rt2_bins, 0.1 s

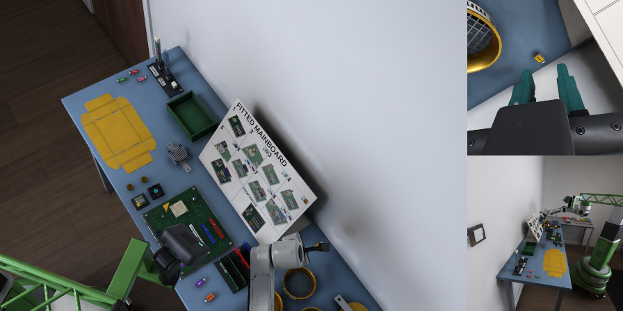R 748 485 910, 19 48 -86, -62 74 27, 31. Base. Camera 638 -97 2425, -11 47 -88, 94 33 6

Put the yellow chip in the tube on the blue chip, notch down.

0 134 133 124 124 118 139 171 128 128 128
